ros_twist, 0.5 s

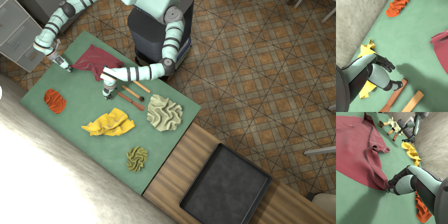R 719 -158 26, 0 0 -100, 21 98 0, 0, tips 9 35 105, 18 37 104, 5 44 106. L 690 163 64, -33 5 -94, -93 18 33, 38, tips 13 -15 104, 17 -65 105, 3 -66 105. Base. Camera 847 667 1245, -20 -15 -97, -57 82 -1

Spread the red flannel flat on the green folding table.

right_twist: {linear: {x: 0.000, y: 0.000, z: 0.000}, angular: {x: 0.00, y: 0.00, z: 0.00}}
right_gripper: {position: 0.000}
right_thumb: {thumb_x: 0.000, thumb_y: 0.000, thumb_z: 0.000}
right_index: {index_x: 0.000, index_y: 0.000, index_z: 0.000}
right_middle: {middle_x: 0.000, middle_y: 0.000, middle_z: 0.000}
left_twist: {linear: {x: -0.008, y: -0.059, z: 0.008}, angular: {x: -0.12, y: -0.15, z: -0.60}}
left_gripper: {position: 0.040}
left_thumb: {thumb_x: 0.000, thumb_y: 0.000, thumb_z: 0.000}
left_index: {index_x: 0.000, index_y: 0.000, index_z: 0.000}
left_middle: {middle_x: 0.000, middle_y: 0.000, middle_z: 0.000}
cmd_vel: {linear: {x: 0.000, y: 0.000}, angular: {z: 0.000}}
